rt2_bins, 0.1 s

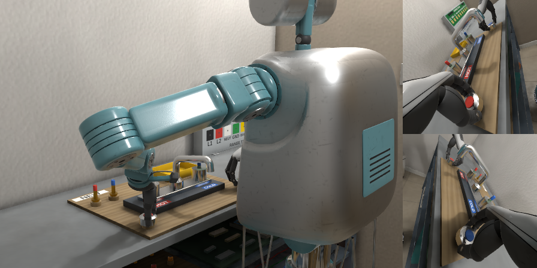R 335 -162 37, 0 0 -100, 70 71 0, 39, tips 16 21 124, 24 75 125, 6 75 125. L 344 245 37, 0 0 -100, -69 72 0, 38, tips 15 -21 124, 24 -74 125, 5 -75 125. Base. Camera -546 1053 546, 64 -73 -23, -75 -66 0

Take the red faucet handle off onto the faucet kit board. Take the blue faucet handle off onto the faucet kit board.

0 128 128 128 128 128 128 148 128 127 128 128 129 128 128 129 128 128 128 128 128 128 128 150 128 129 128 128 127 128 128 127 128 128 128 128
